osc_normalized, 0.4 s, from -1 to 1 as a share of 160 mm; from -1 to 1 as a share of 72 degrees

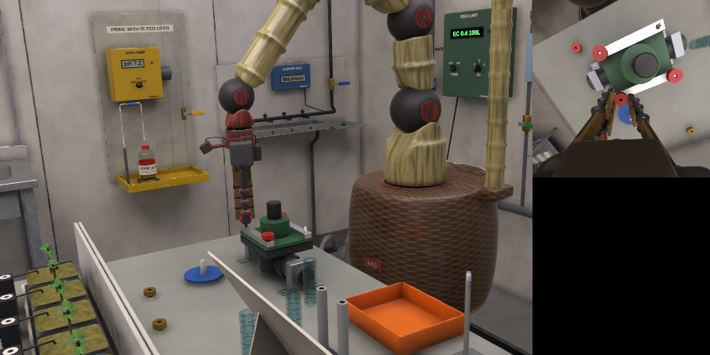R 482 -149 142, -1 0 -100, 53 85 0, 25. Camera 1183 867 513, -59 -78 -23, -79 61 -5

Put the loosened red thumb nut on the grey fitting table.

[0.024, -0.116, 0.190, -0.001, 0.000, -0.496, 0.70]
